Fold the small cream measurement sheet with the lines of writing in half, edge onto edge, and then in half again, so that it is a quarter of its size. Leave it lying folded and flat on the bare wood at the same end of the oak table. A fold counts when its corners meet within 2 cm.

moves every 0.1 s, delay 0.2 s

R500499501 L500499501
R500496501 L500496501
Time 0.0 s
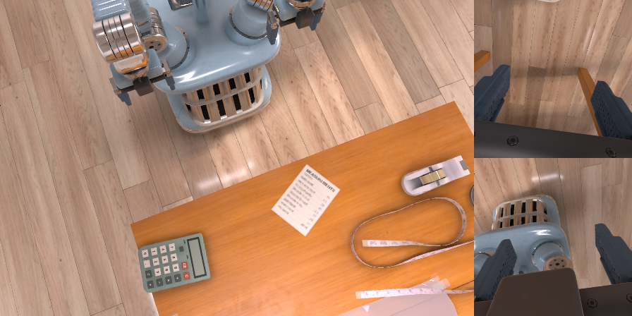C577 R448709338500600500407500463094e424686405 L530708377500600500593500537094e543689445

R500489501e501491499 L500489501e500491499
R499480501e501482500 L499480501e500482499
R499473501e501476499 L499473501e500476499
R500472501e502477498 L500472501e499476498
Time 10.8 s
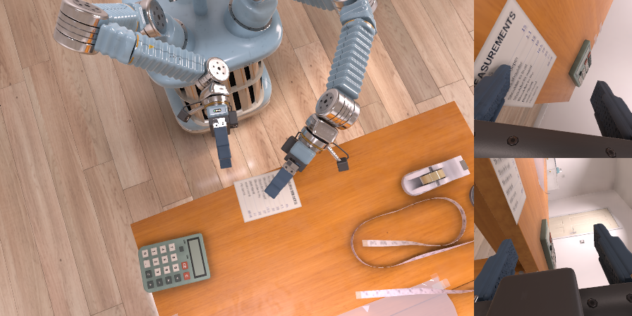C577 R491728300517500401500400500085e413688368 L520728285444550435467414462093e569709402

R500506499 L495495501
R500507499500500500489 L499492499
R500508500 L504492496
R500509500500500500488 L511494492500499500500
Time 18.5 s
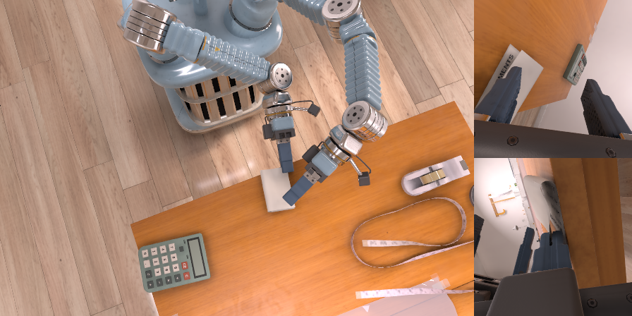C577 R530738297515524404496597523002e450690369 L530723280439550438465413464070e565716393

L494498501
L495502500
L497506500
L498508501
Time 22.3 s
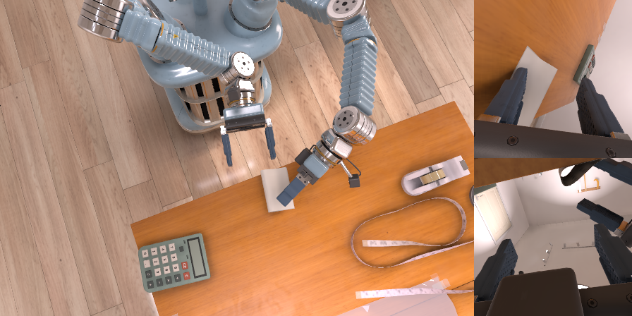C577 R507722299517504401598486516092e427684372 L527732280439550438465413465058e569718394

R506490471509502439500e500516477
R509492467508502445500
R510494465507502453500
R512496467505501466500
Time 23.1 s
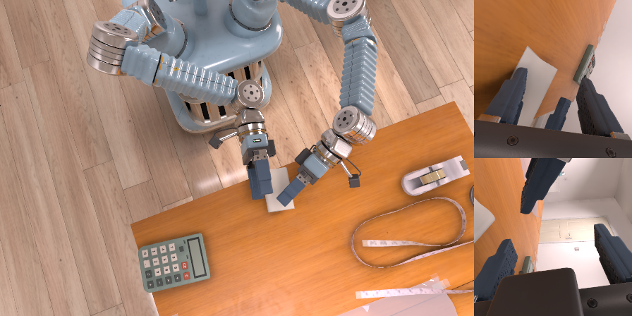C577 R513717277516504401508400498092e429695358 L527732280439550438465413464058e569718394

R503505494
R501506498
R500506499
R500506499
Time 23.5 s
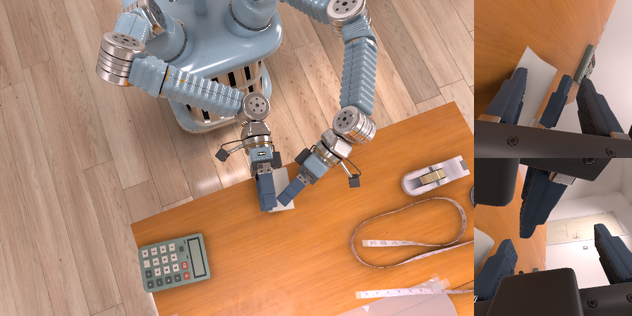C577 R516719272516504401501400497092e433699354 L527732280439550438465413464058e569718394

R501505499 L500501500
R501503500 L500500500
R501501501 L500498500
R501500501 L502495501
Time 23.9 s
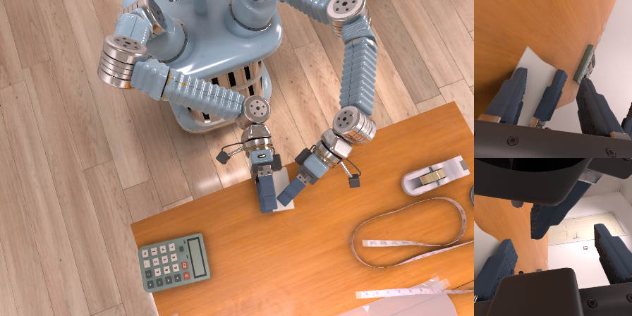C577 R517722271516503401501400497092e433700353 L527732280439550438465413464058e569718394

R502500501 L503492501
R503501501 L504488503
R503500502 L504487503
R503501502 L503487504
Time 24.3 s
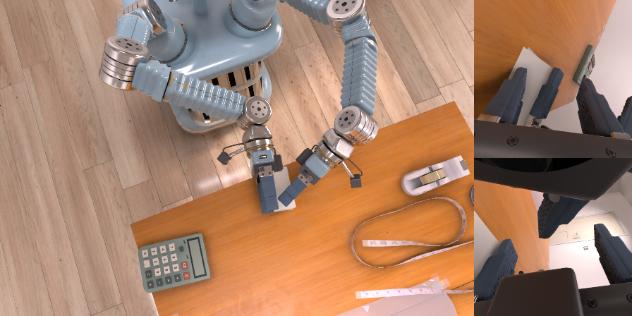C577 R518723271516503401501400497092e434701353 L528731280439550438465413464059e568718394

R503502501 L501489504
R502503501 L499491504
R502504501 L497493504
R501504501e500506495 L495495504
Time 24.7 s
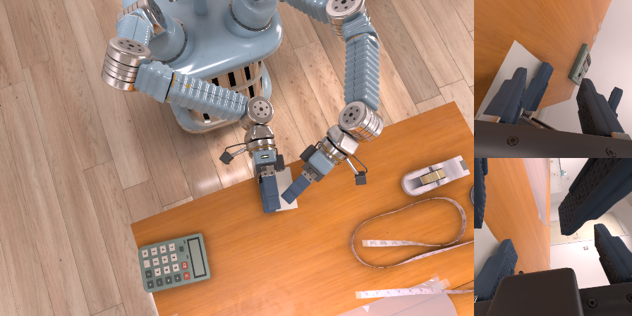C577 R519724271516503401501400497092e435701352 L529726281439550438465413464059e568716395

R501503501 L495496504
hold
hold
hold
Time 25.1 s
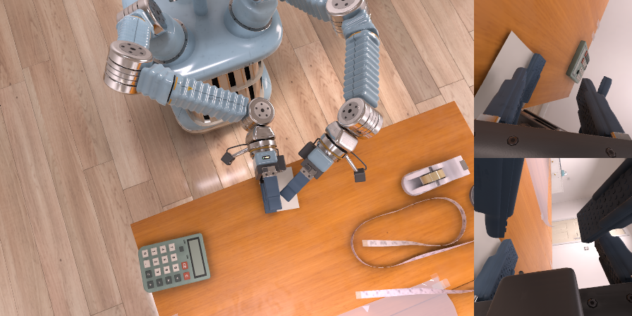C577 R520725271516503401501400497092e435703351 L528725282439550438465413464059e568715396

hold
L499498501
L499497502
L499496502
hold
L499498501
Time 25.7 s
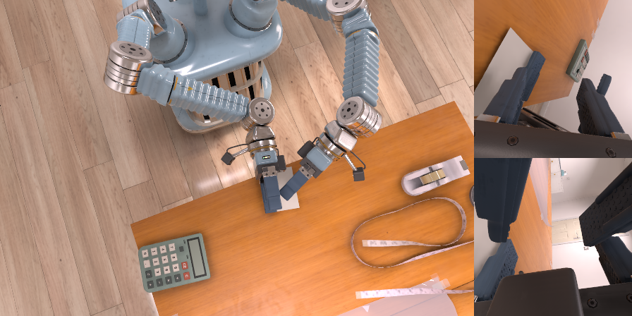C577 R520725272516503401501400497092e436703351 L527724282439550438465413464059e568715396

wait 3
L497503501
L495508500
L495512500501500499500
L495512500
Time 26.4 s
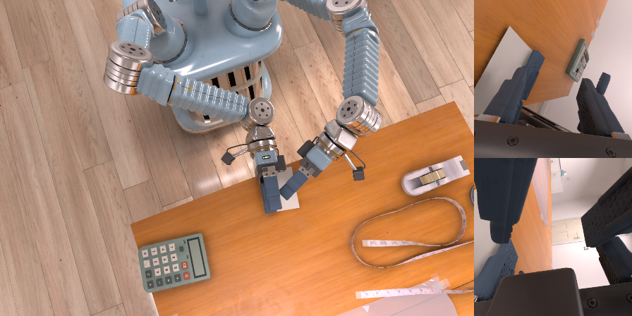C577 R520725272516503401501400497092e436703351 L527724283439550438465413464059e568714396

R498494501 L497511501501500499500
R496489502 L498509501501500499500
R494484503500500499500 L500507501501500499500
R491483505 L499504501501499499500
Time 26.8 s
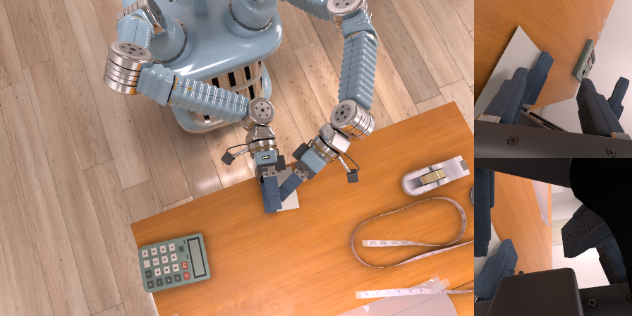C577 R519725272516503401501400497092e435703351 L525730282440551439464414463059e568715396

R486488511 L498502500502495498500
R480494520499500500494 L496501500503490497500
R474498531498500500500 L493501500504481496500
R469498537498500500494 L491502501506473496500
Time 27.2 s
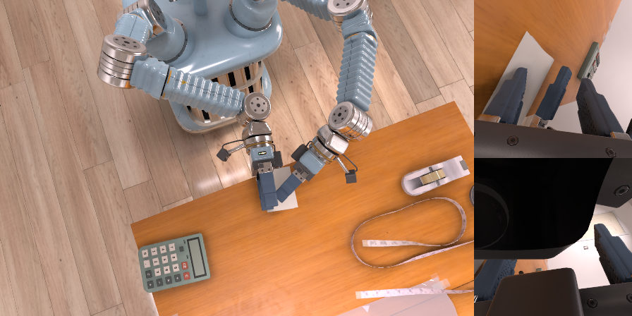C577 R516720273516503401500400497092e432699354 L525732282442553438464415461059e568715397

R466498537498500500500 L489502501507466496500
R466499531499500500493 L490503501508463497500
R467502522e476487521 L491502502507462498500
R466504513500500500492 L493502504507463499500
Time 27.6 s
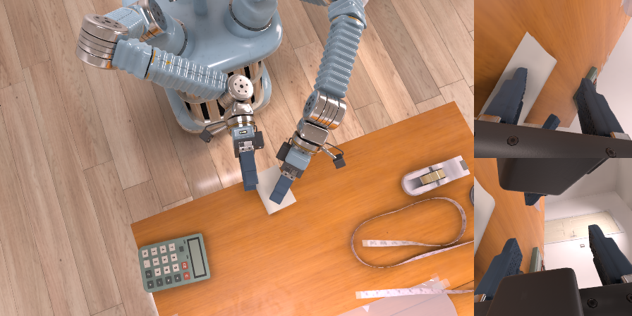C577 R505720286517501401500400499080e422691362 L522732282466560428475420445058e559701403

R465507507500499500500 L494502504507463499500
R463509504500499500493 L495501505507463500500
R464511502500499500500 L494501506506462501500
R467512501500499500496 L493501508505461502500
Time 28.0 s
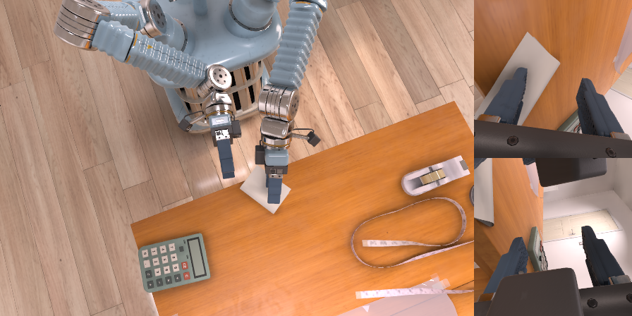C577 R492722292518500402500400500065e413686371 L520733283503568426504426433058e537690404

R474511501500498500500 L493501509504462502500
R482508501 L493500509504466502500
R492505502 L495500508503474502500
R499503502 L496499507502482501500
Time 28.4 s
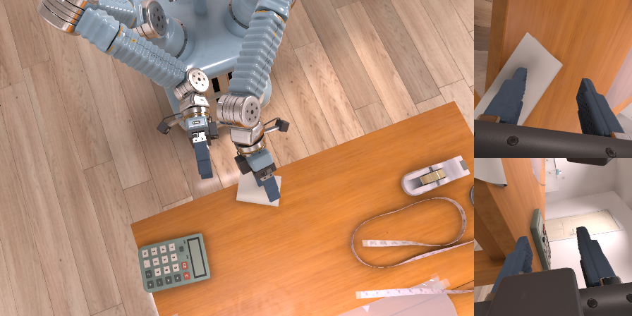C577 R479727292520500402500400500054e407683378 L517734285535573441539432438059e519694396

R503502503 L498495504501492500500
R505502504 L498489501500502500505
R506502504 L499482496498516499500
R508501505 L499478492497528498507
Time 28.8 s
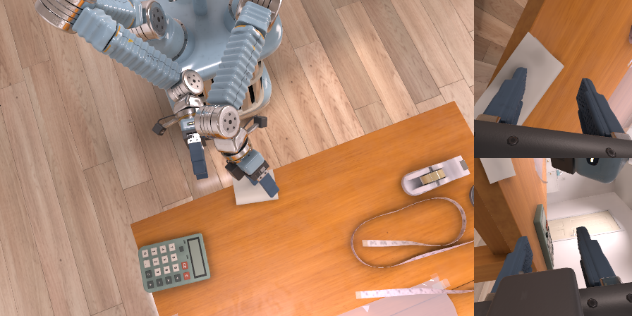C577 R477729293520500402500400500054e406683379 L516734287548575455555434448059e510701390

R512503506 L497480488494537497500e539476522
R516505507 L495485487492542497507
R520508508 L494488487489547498500
R524508510 L493488488487550499507
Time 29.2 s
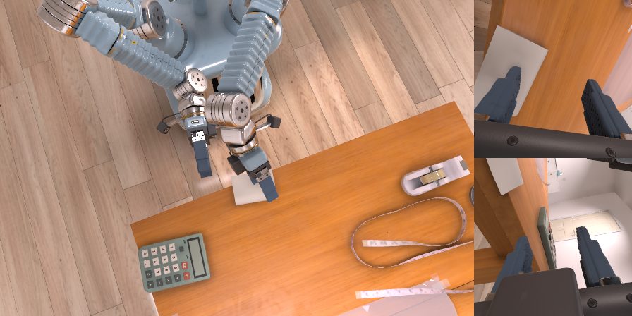C577 R480730294520500402500400500054e407684376 L515727284533572439535431436071e518694396

R525509510 L494488490485551501500
R524508510 L495488492485550503506
R522507508 L498487494485547506500
R520506506 L500487496487543508503
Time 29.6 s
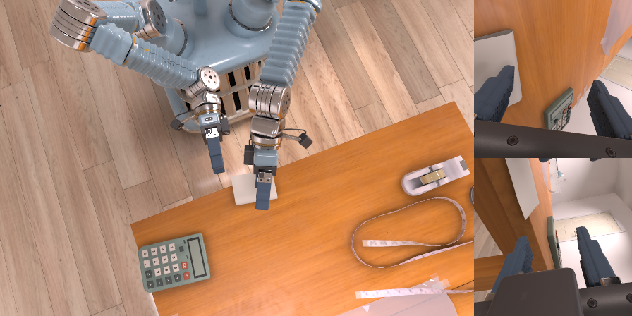C577 R488734298520500402500400500054e412688369 L512723279489561422492421439085e540692402

R517505504 L503489497489535508500
R513504503 L504492499492527507500
R507501502 L502495500495517505500
R503499501
